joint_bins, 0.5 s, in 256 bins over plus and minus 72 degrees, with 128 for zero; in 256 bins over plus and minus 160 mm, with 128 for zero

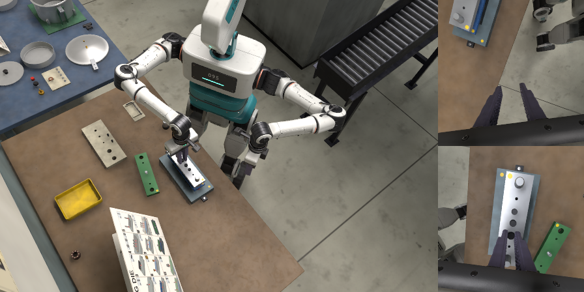R joints 103 12 -97 88 -77 86 15, 449 -3 113, 0 0 -100, 86 -50 0, 15. L joints 121 60 -105 113 -71 96 -40, 400 281 182, 0 0 -100, -100 1 0, 40. Torso joints 355. Base. Camera 1100 339 1453, -50 -14 -86, -39 92 7

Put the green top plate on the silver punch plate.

128 128 128 128 128 128 128 57 128 128 128 128 128 128 128 80 128 128 128 128
